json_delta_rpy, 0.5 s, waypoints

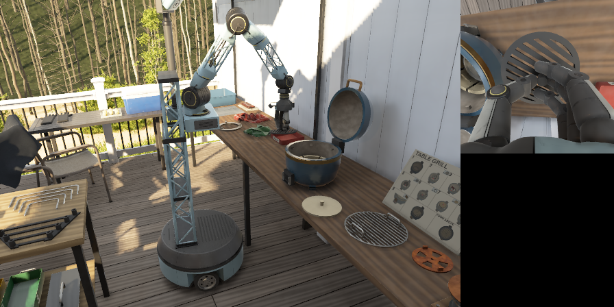R 574 -126 239, -4 -11 -99, -2 99 -11, 13, tips 0 -11 174, 30 3 173, 0 25 180, -30 3 173. Base. Camera -114 -1984 894, 17 91 -38, 98 -20 -5

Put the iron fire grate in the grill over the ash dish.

{"arm": {"position": {"x": 35.7, "y": -134.2, "z": 40.5}, "rotation": {"roll": 1.1, "pitch": 1.3, "yaw": -20.7}, "grip": 0.00, "thumb": {"thumb_x": 0.0, "thumb_y": 16.4, "thumb_z": -8.3}, "index": {"index_x": 0.0, "index_y": -0.3, "index_z": -0.2}, "middle": {"middle_x": 0.0, "middle_y": -30.0, "middle_z": -11.0}, "ring": {"ring_x": 0.0, "ring_y": -0.3, "ring_z": -0.2}}, "base": {"forward": 0.1, "left": 0.0, "turn_left": 0.0}}
